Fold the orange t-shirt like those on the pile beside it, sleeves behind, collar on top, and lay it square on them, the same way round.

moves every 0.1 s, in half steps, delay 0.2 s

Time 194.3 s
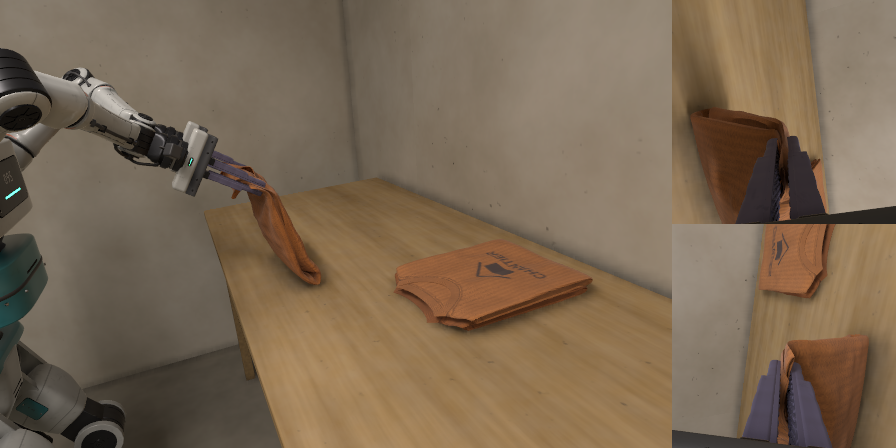C518 R454558493579554530450584481008e394496403 L435558545579553530550415519008e329494570

R518458506501500496500 L518458508
R518458506501500496500 L518460506501500496500
R516460506 L515462504
R516462506501500498500 L516462506501500496500
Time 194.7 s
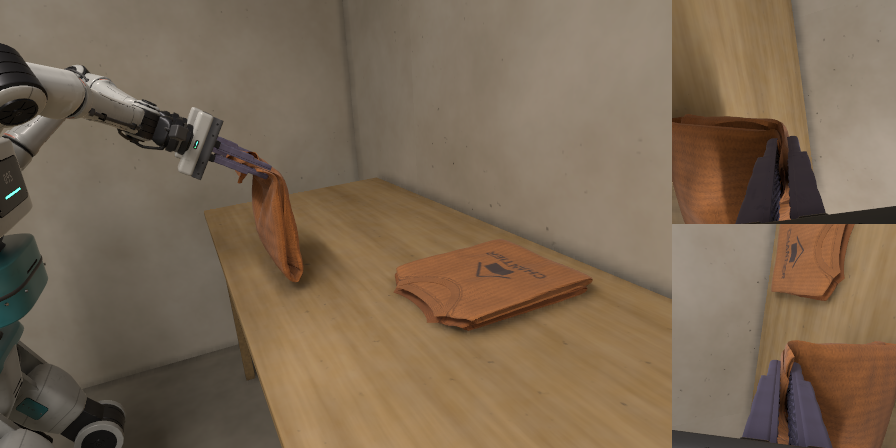C518 R459548495580552530452586481008e393494403 L440548546580551531548414518008e329492569

R514464505503500495500 L515462504
R514464505e491488504 L514462505501500498500e495488489
R512464505 L512464505501500498500
R509466504500500498500 L509468504501500496500
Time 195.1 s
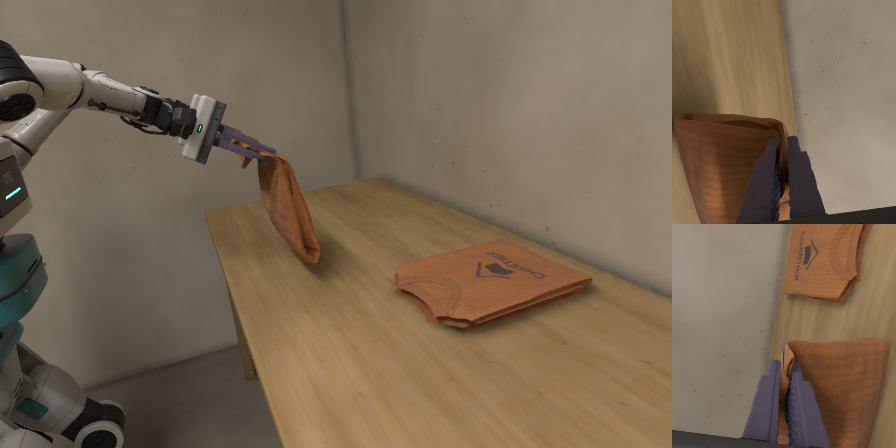C518 R463540496581550531454587482008e392492404 L444540548581549531546413518008e328491569

R507480502 L507480502
R502494501501500498500
R500500500
hold
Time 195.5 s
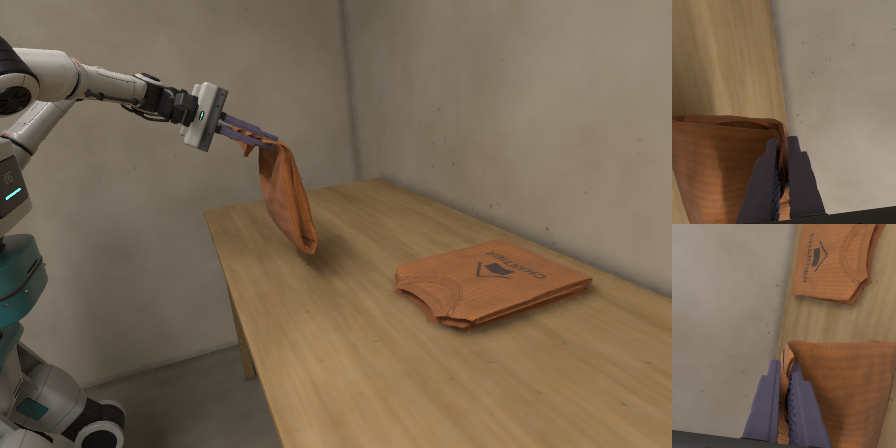C518 R464534497582549531454587482008e390490405 L445534548582548531545412517008e327489567

hold
hold
hold
hold
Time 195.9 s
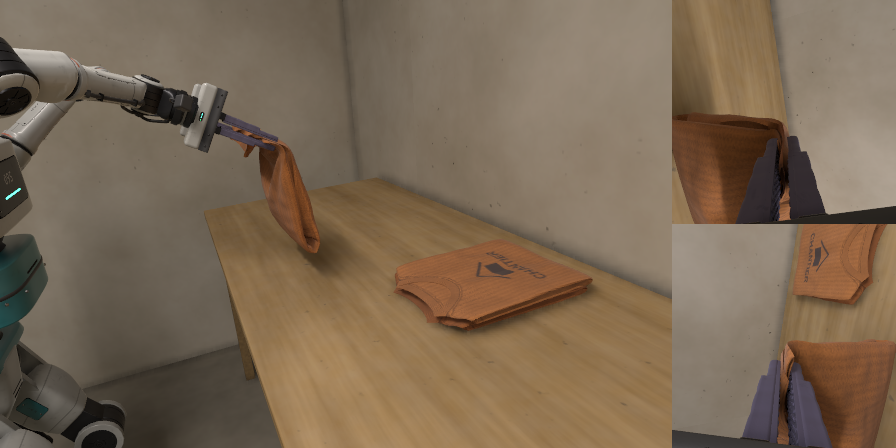C518 R464535497582548531455588483008e390491405 L446534548582548531545412517008e327489567

L500498500
hold
hold
hold
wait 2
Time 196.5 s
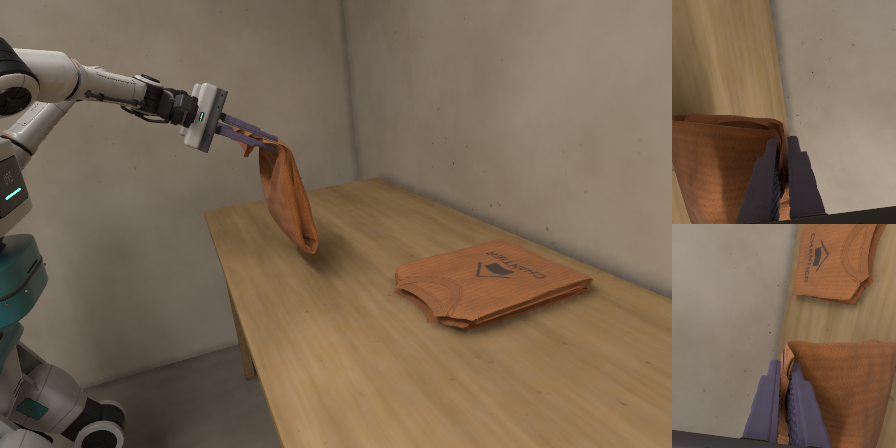C518 R464535497582548531455588483008e390491404 L446534548582548531545412517008e327489567

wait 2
B500500496
B501500488
B502500478
R501500498 L501500498 B502500469
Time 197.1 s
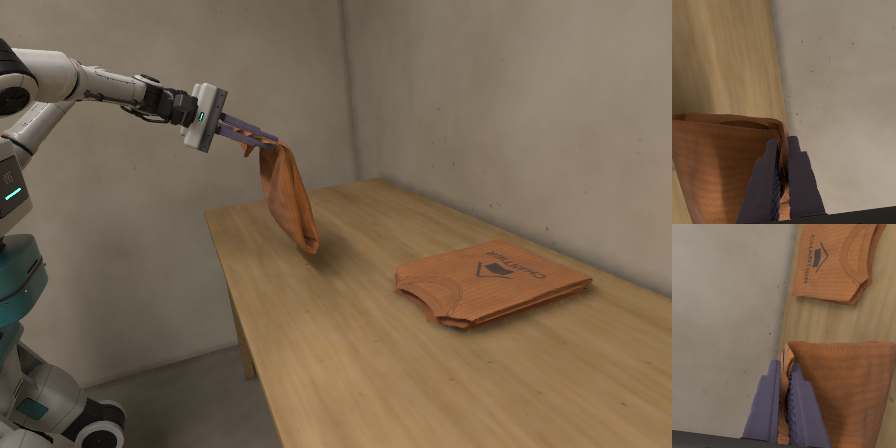C518 R465535496582548530455588483008e390491404 L446534547583548530545412517008e328489567

B503500460
R501498496 B504500451
L501500498 B504500443
B504500437
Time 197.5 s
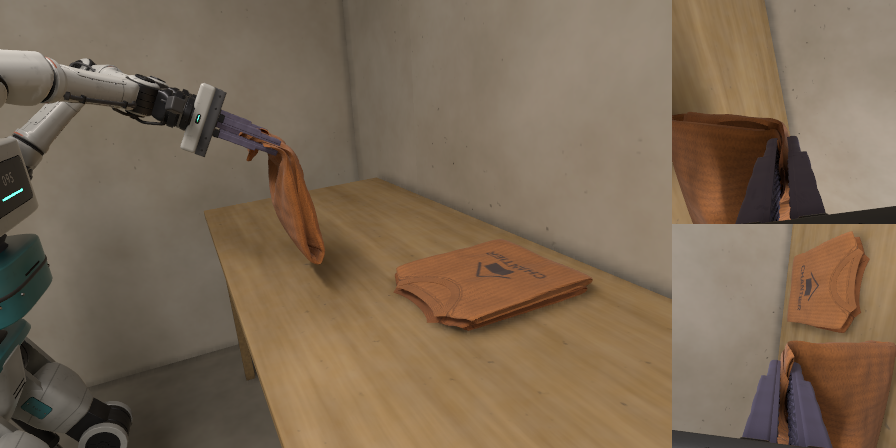C518 R468534478585548522453588488008e386491396 L455534532585548522546412512008e338489564

R498500499500502500500 B505499431
L500498498502502500500 B505499426
B506500423
R500498498 B506500421
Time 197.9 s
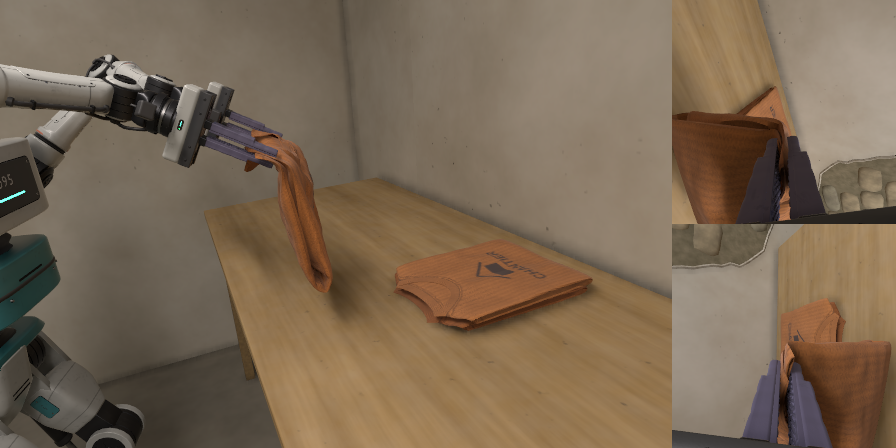C518 R470534444587548504452588498008e374491381 L468534499588548504548412503008e359489555

B506500420
B505499420
B505499422
B505500425
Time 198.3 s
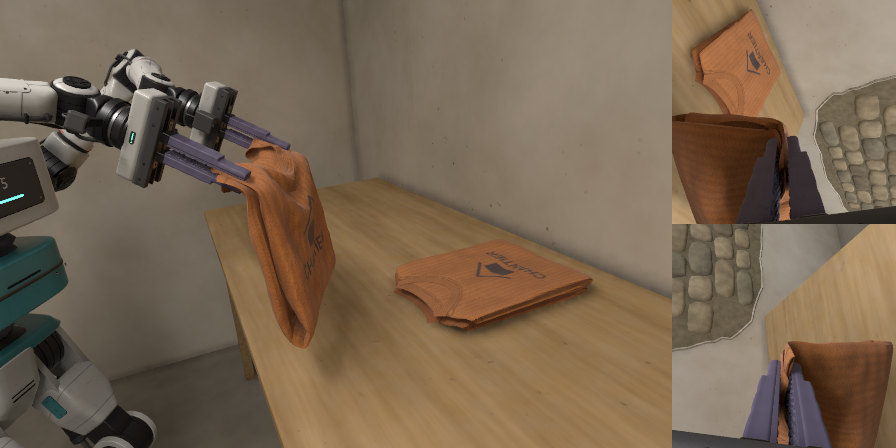C518 R464535404586548483453588509008e355491366 L475534457586548483547412490008e382489538

B505500429
B505500434
B505500440
B504500447
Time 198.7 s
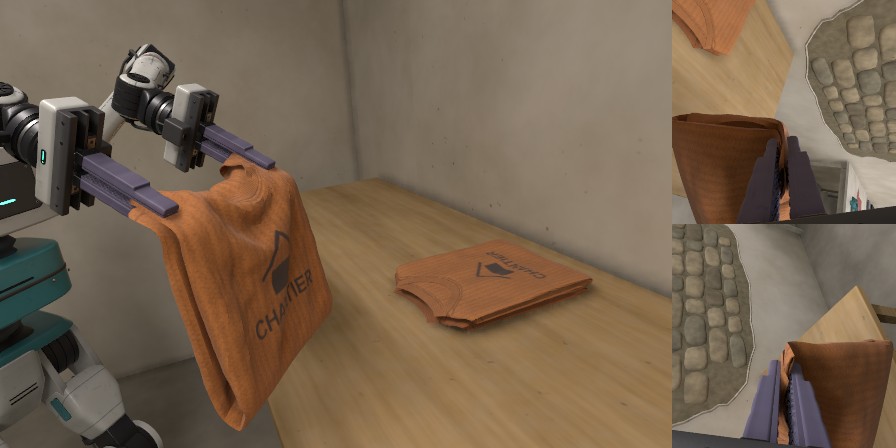C518 R451534372581548466455588518008e333491355 L472534422581548466544412481008e399489517

R500500502 B503500455
L499498504 B502500464
R500500502 L501498504500500500500 B502500474
R503498503 B502500483
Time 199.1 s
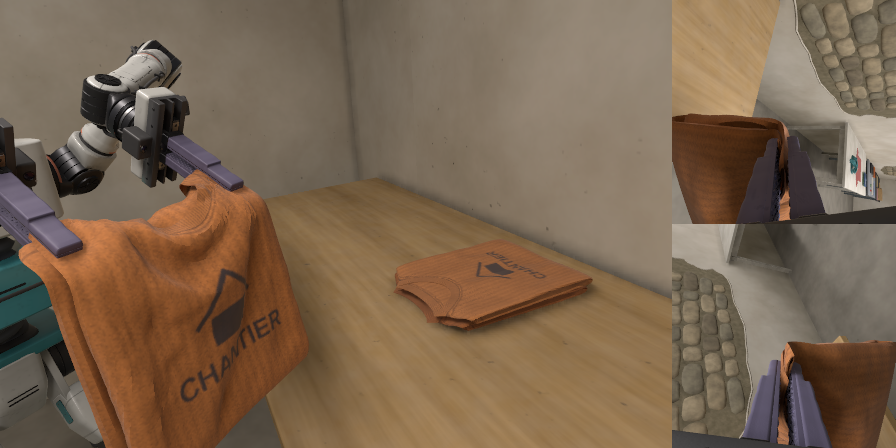C518 R434535347573548452459588526008e317491351 L464534392574548452540412474008e408489500

L503500503
R502500501 B505500499
B514500501
B525500500
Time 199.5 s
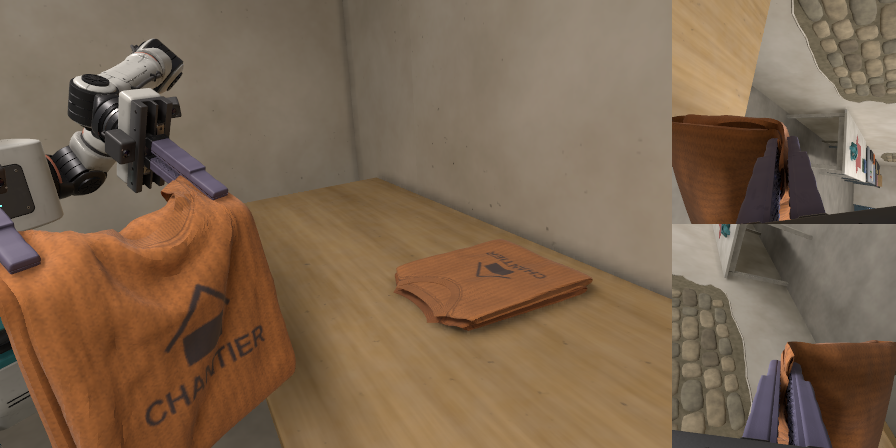C518 R430534341571548449460588528008e312490351 L462534386572548449539412472008e411489494

R503504495 B536500500
B545500500
B553500500
B559500500
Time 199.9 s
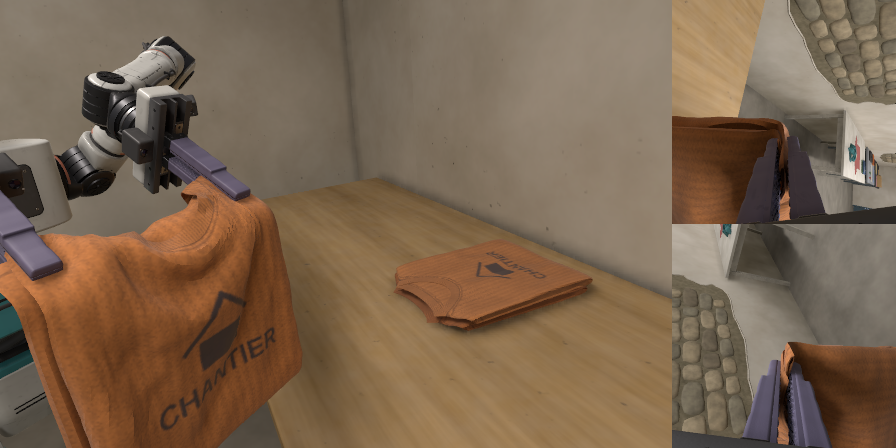C518 R438534336571548449461588528008e320491345 L470534381572548449539412472008e419489489

B564500500
B566500500
B566500501
B565500501
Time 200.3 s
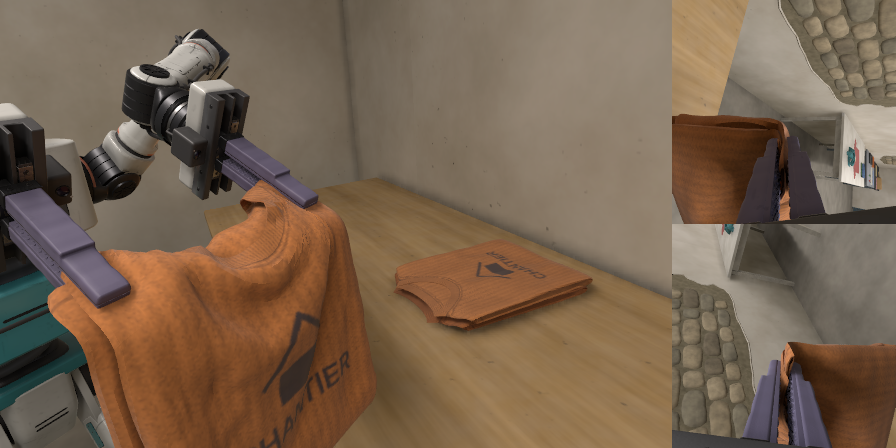C518 R462534319571548449460588528008e341491331 L493534364572548449539412472008e440489474

L498500500 B562500500
B557500500
B551500500
B543500500
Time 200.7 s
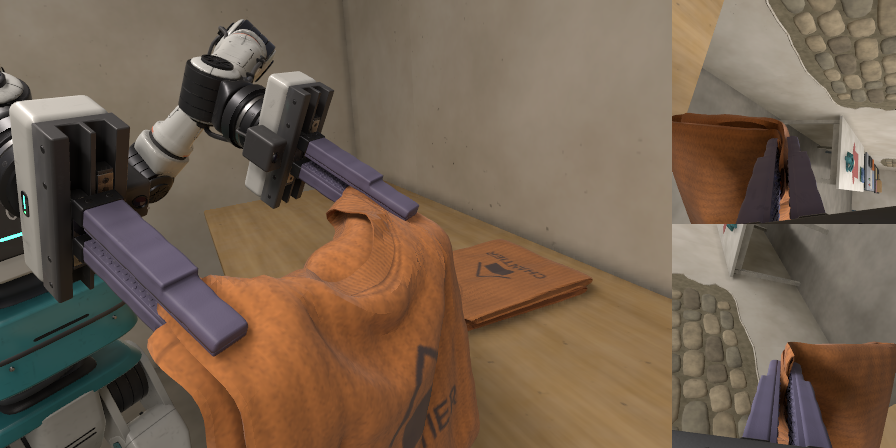C518 R485535303571548449460587528008e364491314 L517535348572548449539412472008e463489458

B533500500
B522500501
B512500501
B504500502
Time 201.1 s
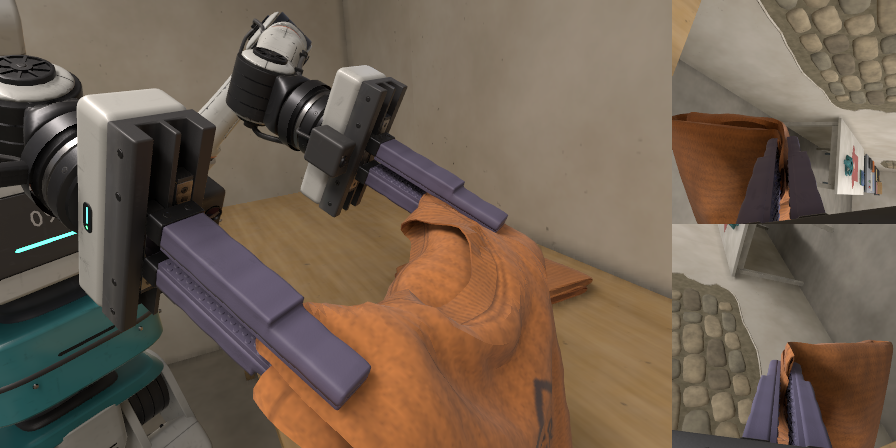C518 R499535293571549449460587528008e380491303 L531535338572548450539412472008e479489447

B501500508
B502500518
B504500529
R502500501 L502500501 B506500538
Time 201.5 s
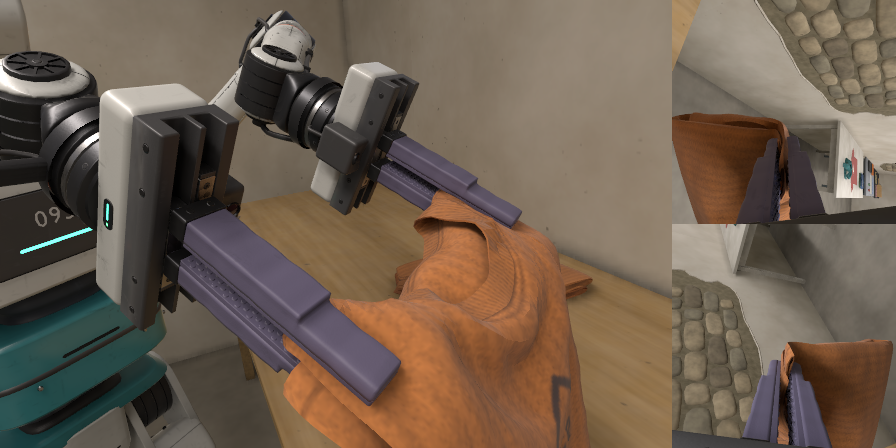C518 R503534294572548450460588527008e384491301 L533534339573548451539412473008e481489446

B508500546
R500500502 L501498504 B509500554
R502500501500498500500 B510500561
B511501567
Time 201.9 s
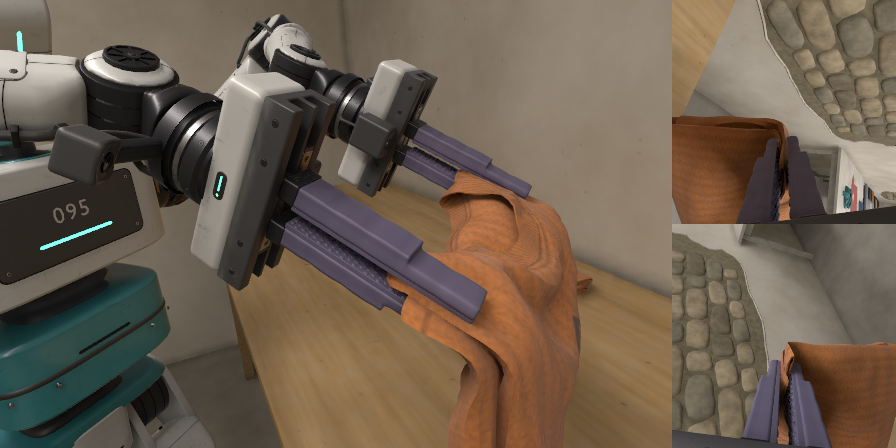C518 R518534309578548460457588522008e398490302 L543534358578548460542412478008e478489456

B512501571
R500500502 L500500502500498500500 B512501575
B512501579
B513501580
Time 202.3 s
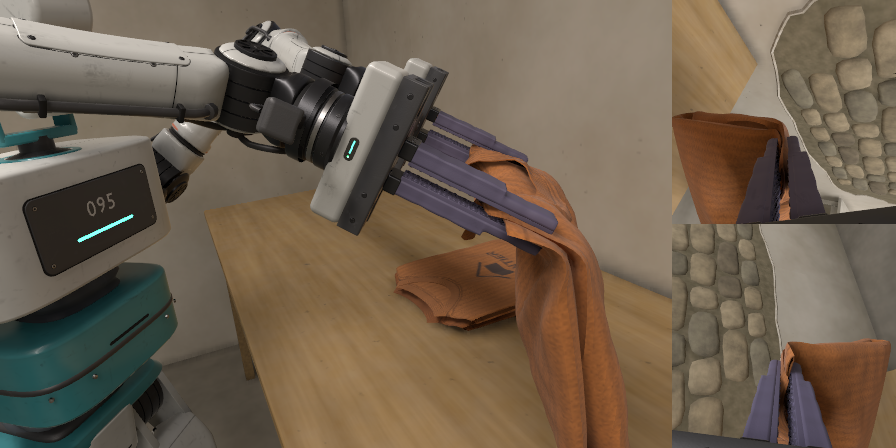C518 R538534334584548475453587513008e423491306 L554534387584548475546412486008e471489474

B513501580
B512501579
B512501577
B512501574
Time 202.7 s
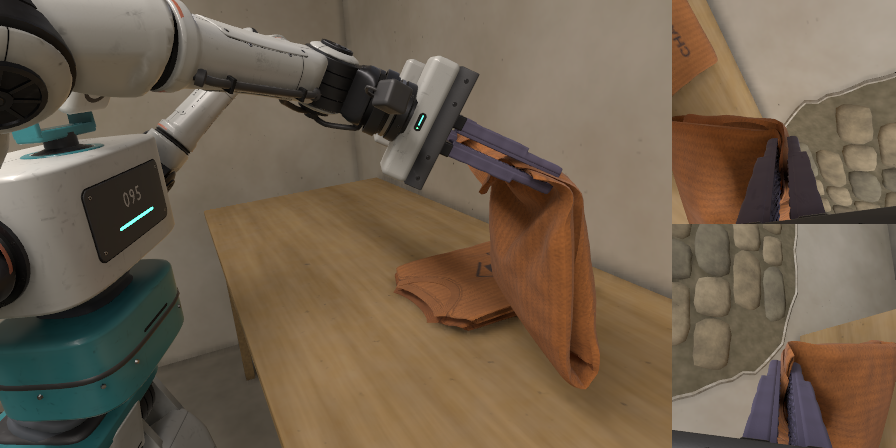C518 R558535378587549498451587501008e452491317 L559534433588548499548412499008e458489492

L500500500 B511501570
B510500564
B509500557
L500498498 B508500549
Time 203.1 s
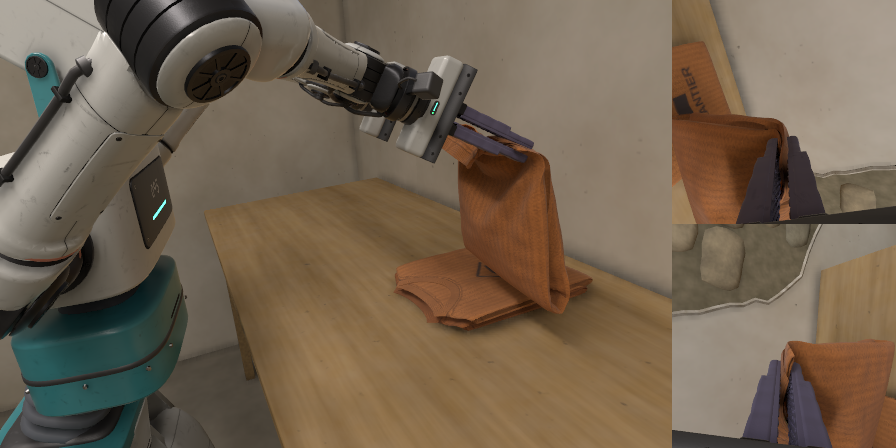C518 R565535417586549518452587490008e476491335 L554534470586548518547412510008e443489506

R500500498 L501500498 B506501541
B505500533
R499498496 L500498498 B504500524
B502500514
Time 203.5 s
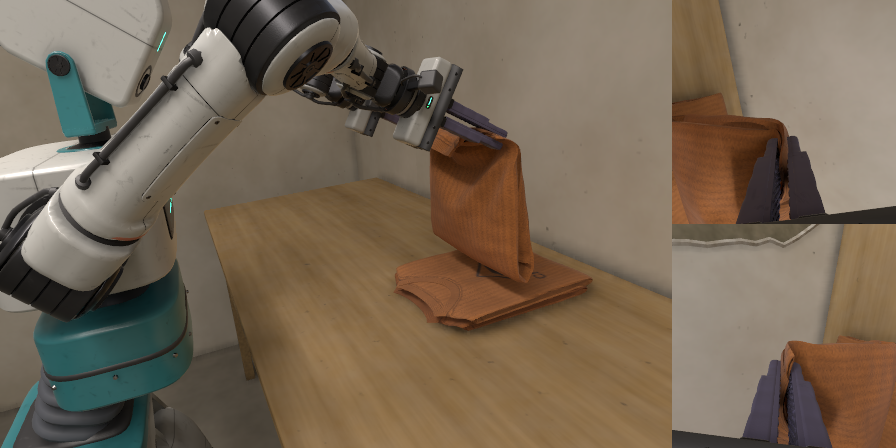C518 R565535442582549530454587483008e489491349 L547534493582548530545412516008e430489513

R501500496 L501498496 B503500505
R500498498 B512500500
B526500499
B536500500
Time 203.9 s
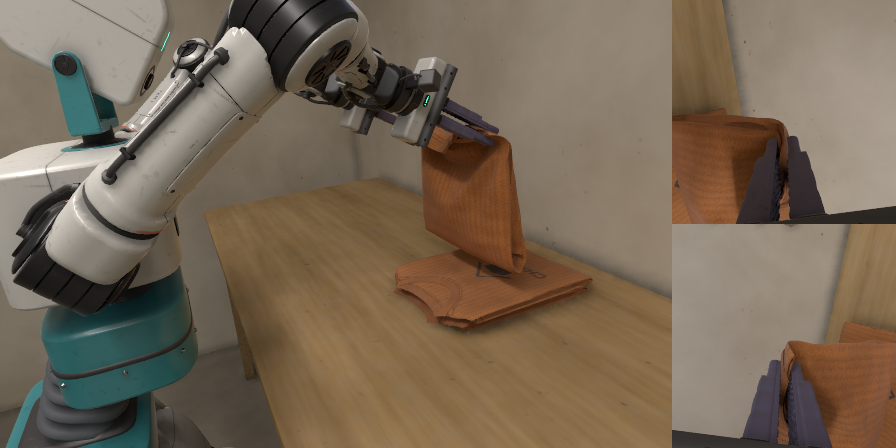C518 R565534448581548533455588482008e493491353 L545534499581548533544412518008e427489515

L505506505 B535500501
B522500501
hold
hold
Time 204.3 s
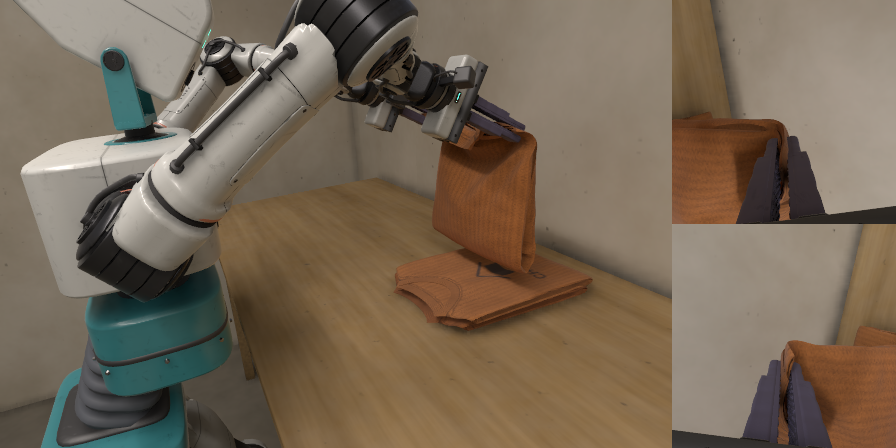C518 R578535453581549533455587482008e505491358 L558535503581548533545412518008e439489519

hold
hold
hold
hold
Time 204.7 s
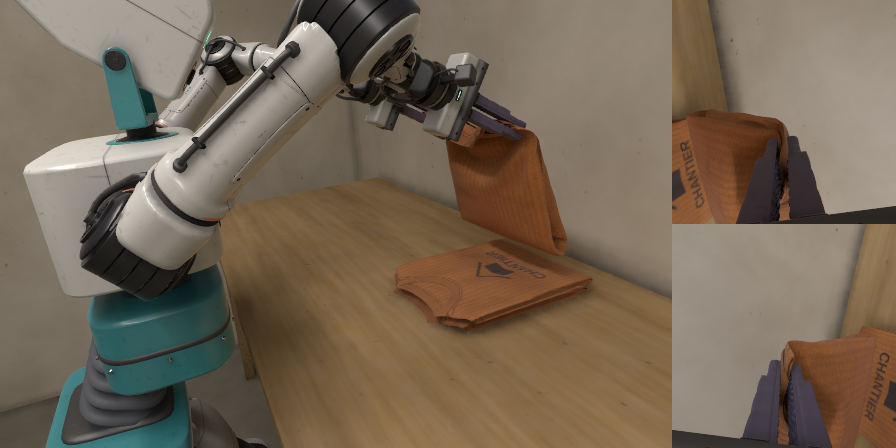C518 R579534453581548533455588482008e507491359 L558534504581548533544412518008e440489520

hold
hold
hold
hold
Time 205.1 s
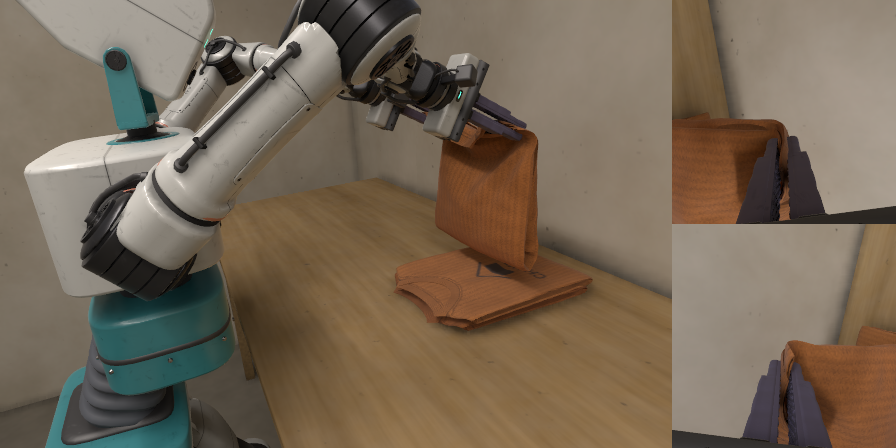C518 R579534453581548533455588482008e507491359 L558534504581548533544412518008e440489520

hold
hold
hold
hold
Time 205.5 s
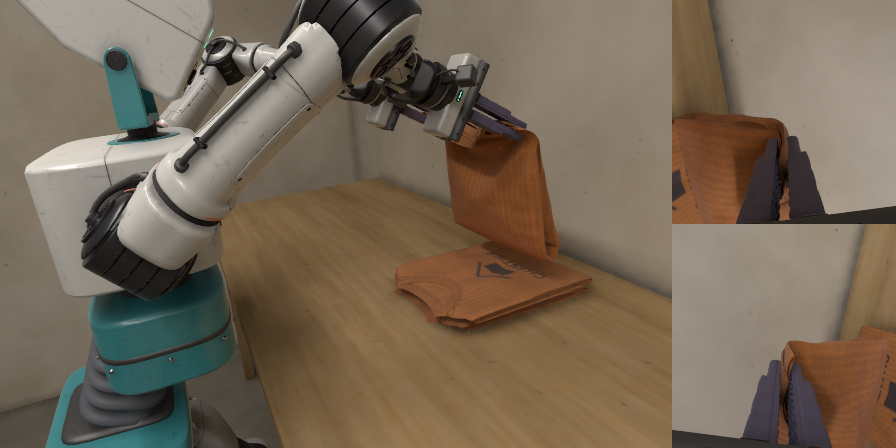C518 R579534453581548533455588482008e507491359 L559534504581548533544412518008e440489520

hold
hold
hold
hold
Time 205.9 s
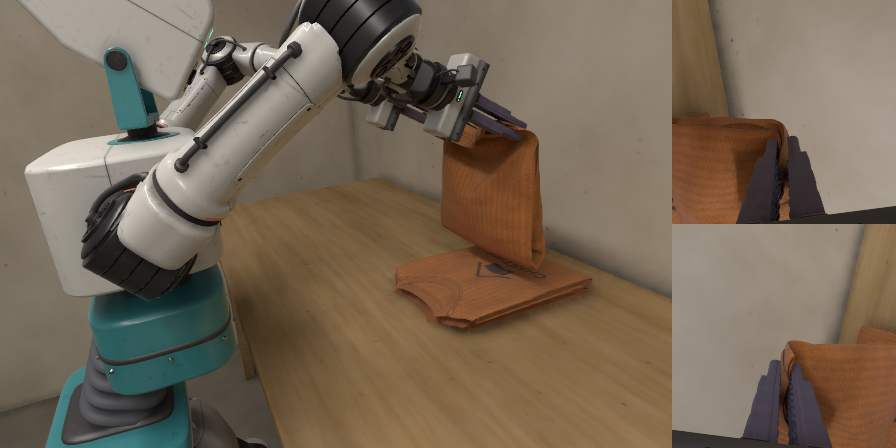C518 R579534453581548533455588482008e507491359 L559534504581548533544412518008e440489520

hold
hold
hold
hold
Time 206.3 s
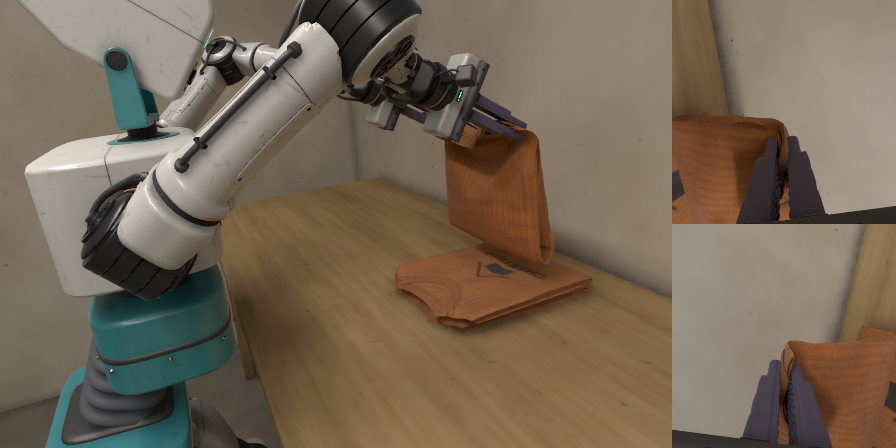C518 R579534453581548533455588482008e507491359 L559534504581548533544412518008e440489520

hold
hold
hold
hold
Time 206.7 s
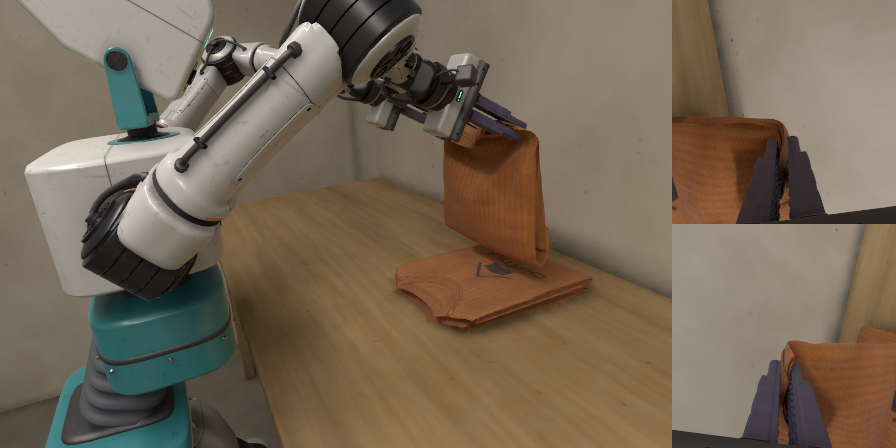C518 R579534453581548533455588482008e507491359 L559534504581548533544412518008e440489520

R509500502 L509500502
R519500504500500498500 L519500504500500498500
R526502504 L526502504
R526502504501500498500 L526502504501500498500
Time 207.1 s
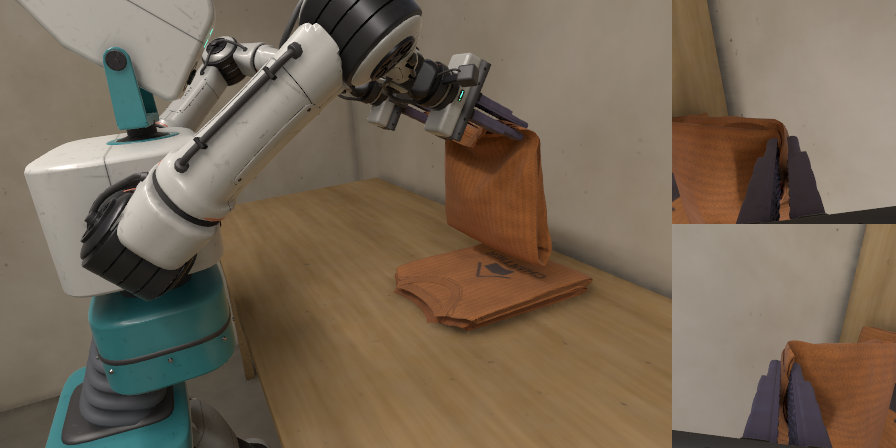C518 R580534453581548533455588482008e507491359 L560534504581548533544412518008e441489520

R524500505501500498500 L524500505
R524500506501500498500 L526500504501500498500
R527502508501500496500 L528502506499500496500
R529504507 L529502507499500496500
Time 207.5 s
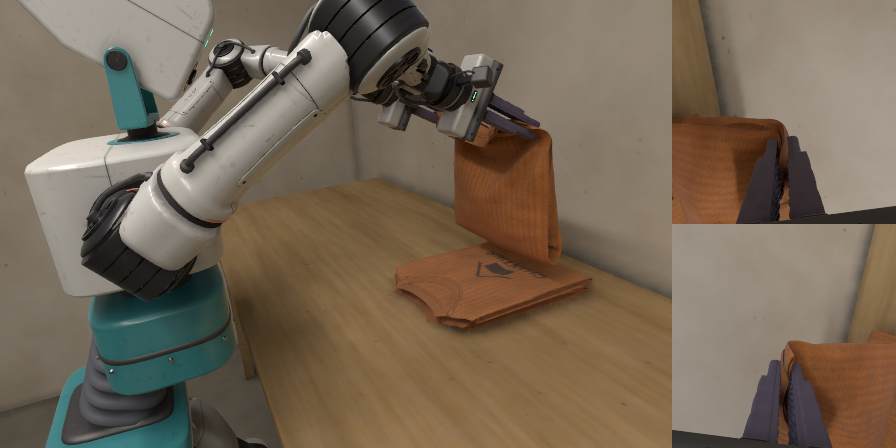C518 R585535454582547533456588483008e509493361 L565535505582547534543411517008e444491518

R529502507 L527502508
R528502506501500498500 L528502506501500498500
R528502506501500496500 L529502507501500496500
R529504507 L529504509
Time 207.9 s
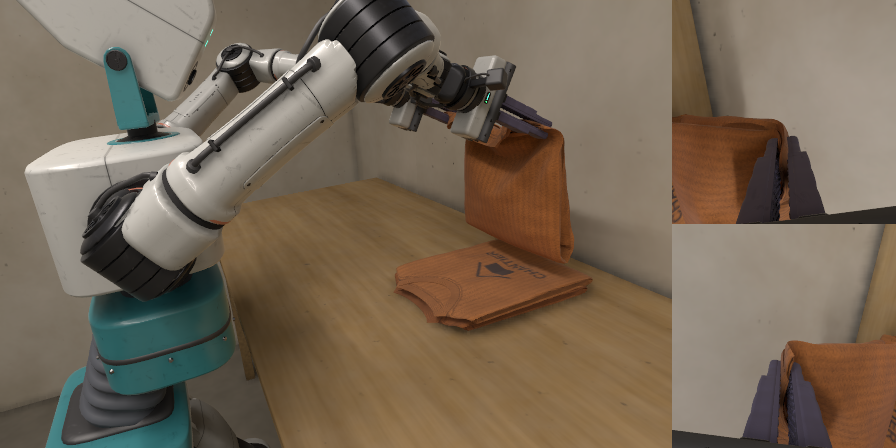C518 R592535456583545533458589483008e510495363 L572535507583545533542411517008e448494517

R528504512501500496500 L529504509501500498500
R529502509 L529504507501500498500
R529504509 L529504509501500496500
R530504511501500498500 L530506511
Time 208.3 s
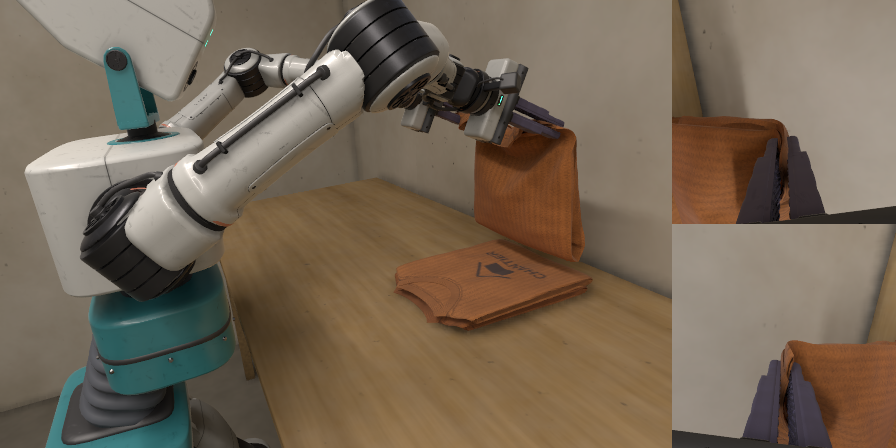C518 R597536458584543533460590484008e512498367 L577536508584543534540410516008e452497515

R530506513 L530506513e520514487
R532508513 L532506513500500498500e519514485
R531508511499498496500 L531508511501500496500e521518487
R532510513501498496500 L532510513e520522489
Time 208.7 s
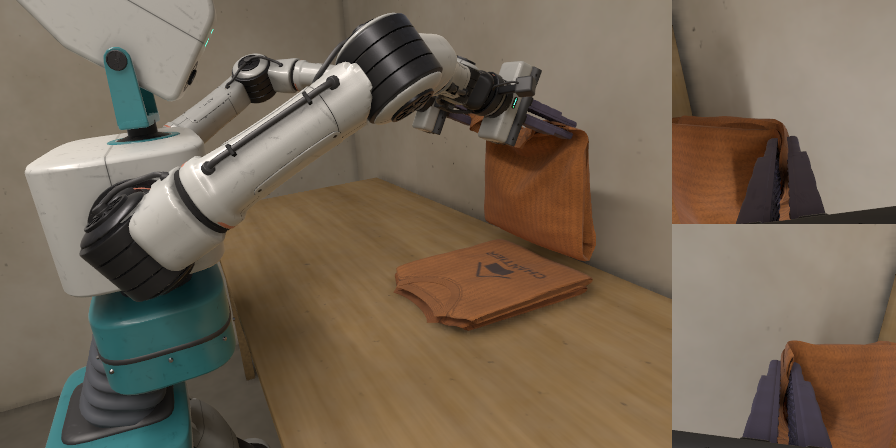C518 R604537460584542533461591485008e514502371 L584537511584542534539409516008e457500513

R530512511 L530512511e520522487
R525512510 L525510510500500498500
R520512507500500498500 L521512509501500498500
R514512507501500496500 L516512506
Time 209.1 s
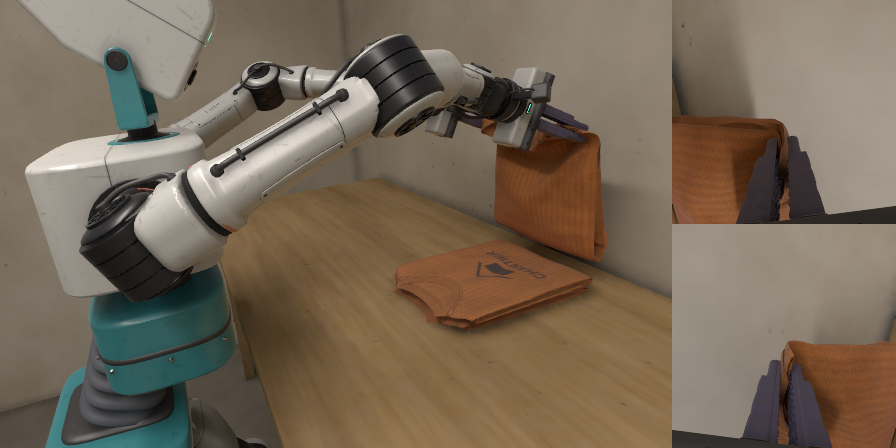C518 R612540463585541534462591485008e515506376 L591540514585541534538409515008e461505510

R512514505 L512514505
R509514502 L509516502500500498500
R504518501 L504520501
R502522501e501504506 L502518501
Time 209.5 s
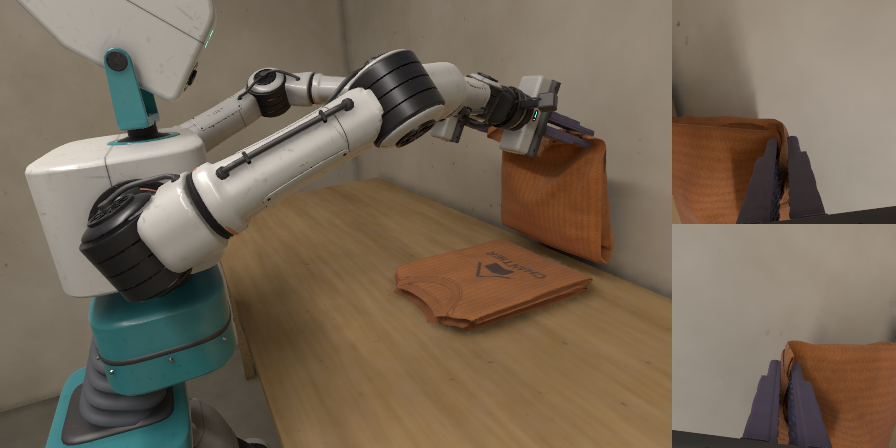C518 R615543464585539534464592486008e516510379 L595543515585540534537408514008e464508508

R500514502 L500512502
hold
hold
L500500500
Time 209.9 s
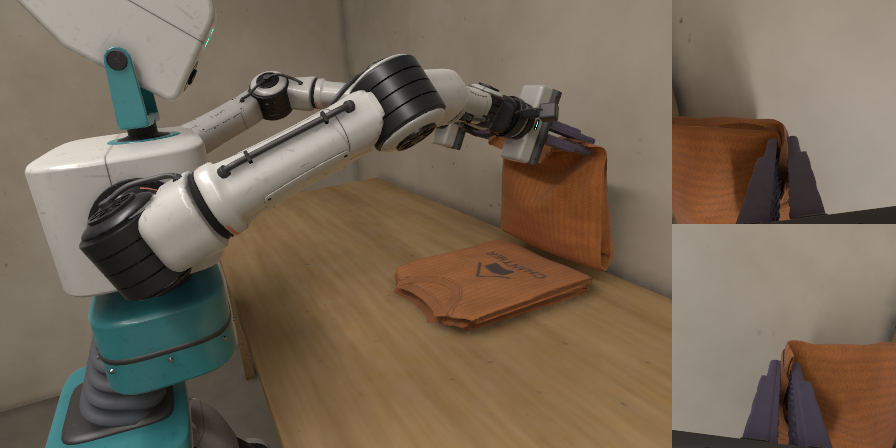C518 R616547465586539534464592486008e516511380 L595547515585539534537408514008e465510508

hold
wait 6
R500510498 L500510500
R501520498498500500500 L500520498
R501526498 L500526498
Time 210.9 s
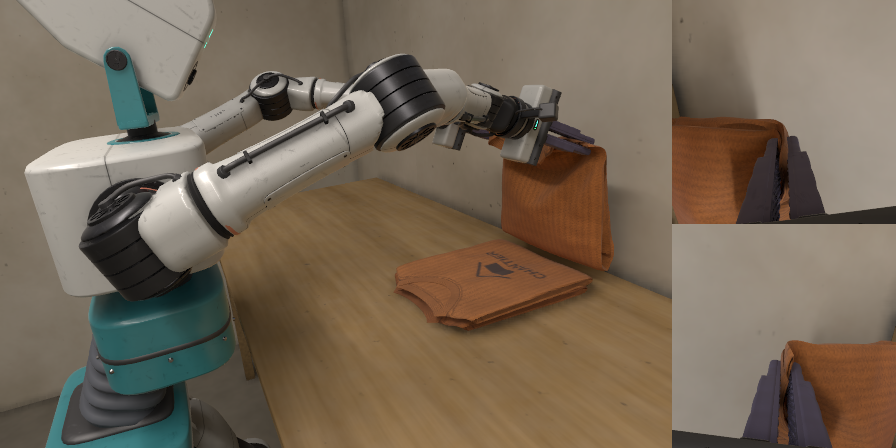C518 R615547465585539534464592486008e516511380 L595547515585539534537408515008e465510508

R500526498 L500524500
R500526498499500502500 L500524500498500500500
R501524498 L500524498
R495522497 L495522497e501518512
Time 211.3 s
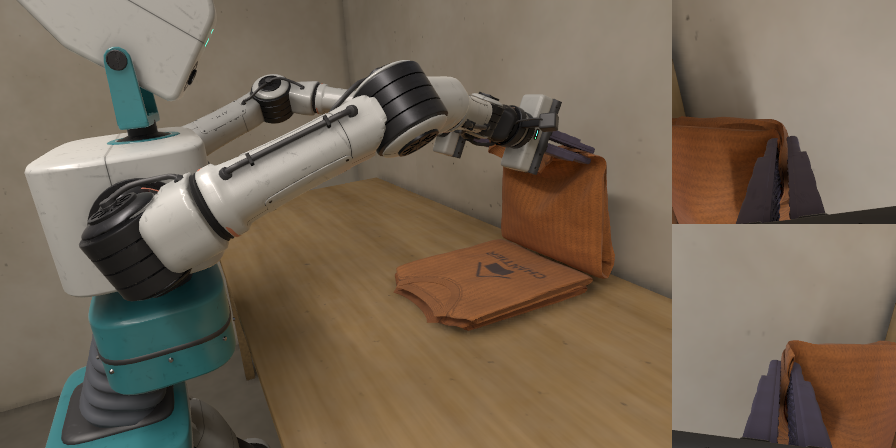C518 R615552464585540534463592485008e517513380 L595552515585539534537408514008e465512509

R486522493 L486522493e496514517
R481516490 L480516493500500502500e492502516
R479508489499500502500 L477508491
R475504490 L475504490499500502500
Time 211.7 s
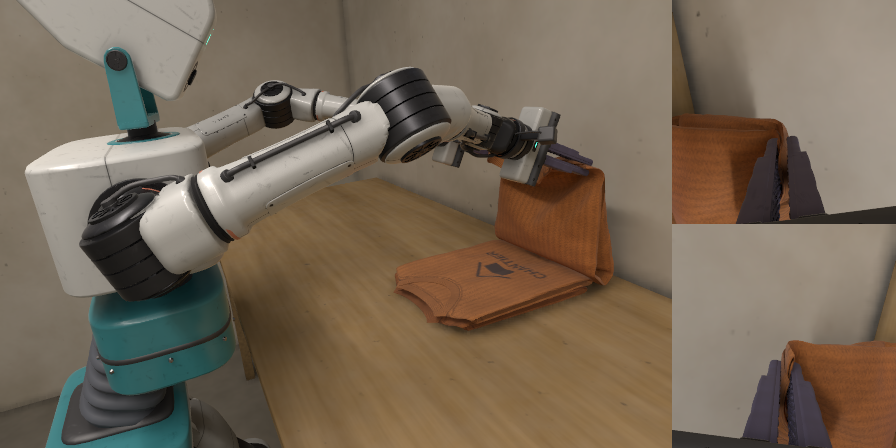C518 R614557463585541534462591485008e518514379 L594557514585540534537408515008e465515511

R471504491499500502500 L471504491497498503500
R470504489499500502500 L470504489497498503500
R470504489499500504500 L470504489499500502500
R470506489 L470506489499500502500
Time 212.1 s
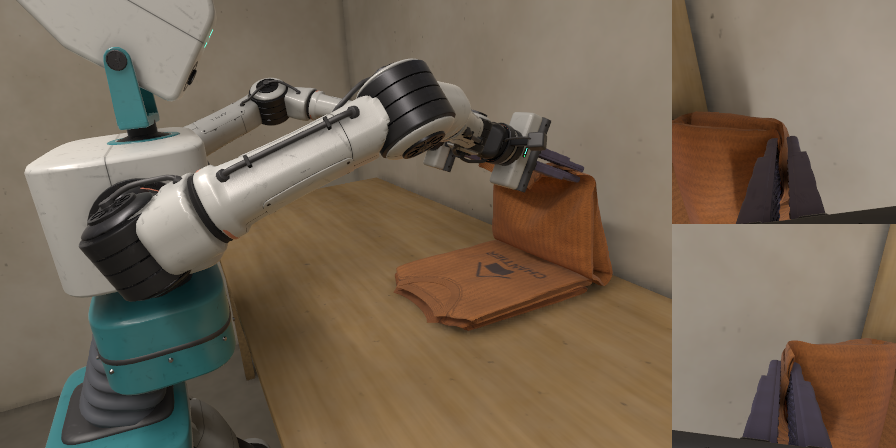C518 R609559461584542533461591484008e518512374 L588558512584542534539409516008e463513514

R471508491499500502500 L470508489499500502500
R472510488e497488486 L472510488
R470510489499500502500e495486487 L471510491499500502500
R470512489 L471512491
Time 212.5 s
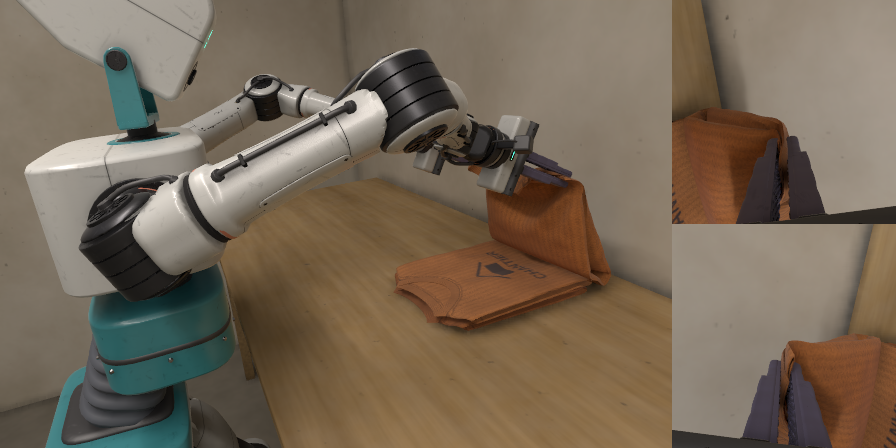C518 R602560459583544533459590484008e517510370 L582560509584544533541410517008e459511517

R470514489499500502500 L470514489499500502500
R472514488 L472514488e491490506
R472514488499500502500 L471514491499498502500
R470516489 L471516491
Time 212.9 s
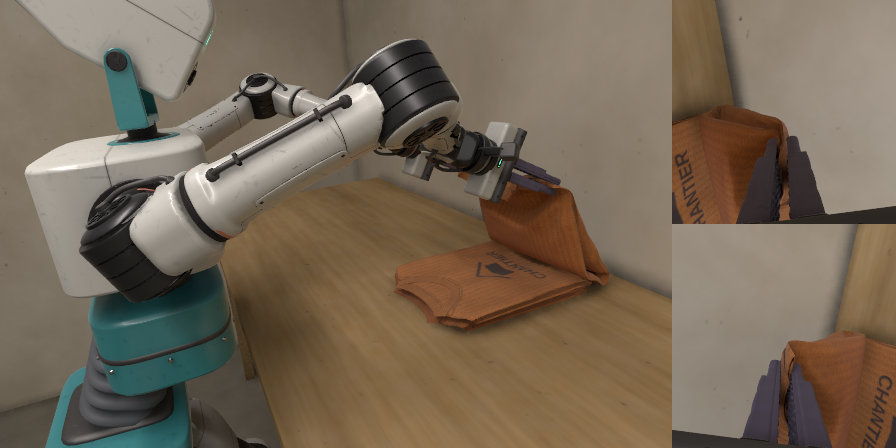C518 R597562457583546533458589483008e517508367 L576562507583545533542411517008e457510520

R473518490 L473518490499500502500
R473518490499500502500 L473518490
R473518490497500503500 L473518490500500502500
R473518490 L473520490
